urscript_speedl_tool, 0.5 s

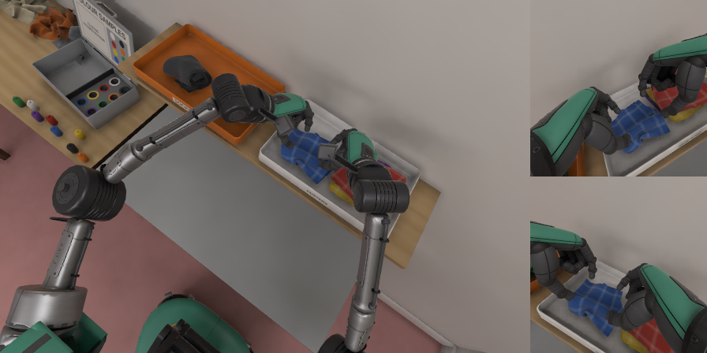R 205 539 300, -26 91 31, 47 -16 87, 27, tips 15 18 124, 15 76 125, 6 44 74, -10 40 66, -22 39 60. L 138 545 344, 37 91 -16, -67 15 -72, 27, tips 15 -18 124, 15 -76 125, 7 -43 74, -10 -40 66, -21 -39 59. Base. Camera 978, 10 91 40, 99 -11 0

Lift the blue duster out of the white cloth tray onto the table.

speedl(in_tool([-0.009, -0.005, 0.060, 0.09, 0.00, 0.14]), a=5) # right
rq_move(159) # right
set_thumb([0.000, 0.000, 0.000]) # right
set_index([0.000, 0.000, 0.000]) # right
set_middle([0.000, 0.000, 0.000]) # right
set_ring([0.000, 0.000, 0.000]) # right
set_little([0.000, 0.000, 0.000]) # right
speedl(in_tool([-0.021, 0.016, 0.051, -0.07, 0.02, -0.18]), a=5) # left
rq_move(160) # left
set_thumb([0.000, 0.000, 0.000]) # left
set_index([0.000, 0.000, 0.000]) # left
set_middle([0.000, 0.000, 0.000]) # left
set_ring([0.000, 0.000, 0.000]) # left
set_little([0.000, 0.000, 0.000]) # left
set_base([0.000, 0.000, 0.000])
